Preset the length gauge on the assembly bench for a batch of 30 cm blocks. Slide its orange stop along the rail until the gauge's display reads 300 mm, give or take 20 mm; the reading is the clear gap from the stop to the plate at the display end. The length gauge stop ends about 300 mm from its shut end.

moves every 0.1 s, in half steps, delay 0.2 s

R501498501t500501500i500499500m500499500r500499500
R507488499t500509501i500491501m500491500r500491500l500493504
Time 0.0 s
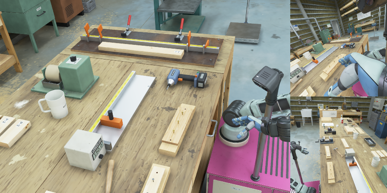C537 R579732493414552504505501600081t513490603i518589604m503590605r489590602l476588586e678740546

R513472494t500511501i500487501m500488500r500488500l500491504
R522454491500498500500t500508501i500493501m500488500r500489500l501491504
R528438489499496501500t500506500i500495500m500495500r500495500l500498501
R533420489500494503500t500504500i500498500m500499500r500497500l500498501e483480508
R539406489501492504500t500515500i500492500m500498500r500499500e478474512
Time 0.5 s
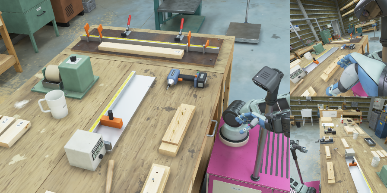C537 R583722491414551502503501600064t513500605i518578606m503577605r490577602l477579590e676738546

R540400494500488506500t500505500i500499500e481474514
R540402497498484507500t500498500i500501500m500499500e485474519
R538400504498480507500
R535398512500476508500
R530400524499472511500
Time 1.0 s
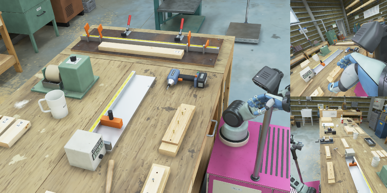C537 R594695489412547490490501599058t513505605i518575606m503575605r490576602l477577591e670730550

R523400535497470511500e502460565
R511408552495472510500e500454578
R495420566494474505500
R478432581493476501500
R460454587492480497500
